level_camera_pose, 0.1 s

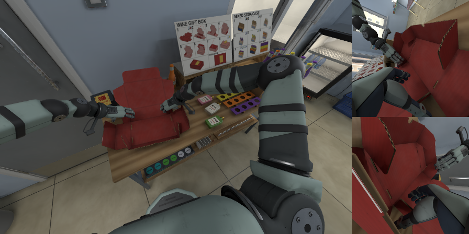R -28 506 452, 5 87 48, -97 16 -20, 59, tips 12 2 106, 18 73 105, 3 75 105, -10 76 103. L -266 474 362, -10 93 36, -96 1 -28, 81, tips 13 11 103, 17 -89 104, 3 -90 106, -10 -90 102. Base. Camera 1367, 0 79 62, 100 0 0
R493626363505587548403516480059t500500500i500500500m500500500r500500500 L433618341490593536404501472081t500500500i500500500m500500500r500500500 B500500500

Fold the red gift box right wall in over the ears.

R494624365508591541404518480049t500503498i500492500m500491500r500489500 L437612338495597524405503468081t500499501m500501500
